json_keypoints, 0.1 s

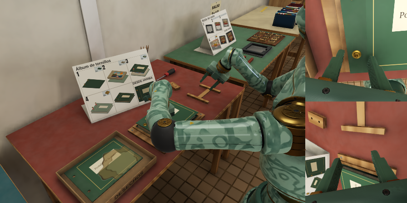R 524 -174 954, 51 8 -85, -84 -16 -52, 54. L 532 199 887, 1 0 -100, -31 -95 0, 43. Base. Camera 61 764 1554, 55 -61 -57, -75 -66 -3
{"right": {"points": [462.0, -183.2, 1056.2, 554.9, -167.7, 973.0, 492.4, -179.6, 934.3]}, "left": {"points": [531.3, 199.6, 1007.0, 522.8, 169.4, 886.9, 542.1, 229.4, 887.0]}, "base": [0.0, 0.0, 0.000]}

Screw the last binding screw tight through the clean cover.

{"right": {"points": [462.0, -183.2, 1056.0, 554.8, -167.8, 972.8, 492.4, -179.6, 934.2]}, "left": {"points": [520.7, 209.1, 1031.7, 520.5, 167.3, 911.4, 542.2, 250.1, 913.0]}, "base": [-0.1, 0.0, 0.000]}
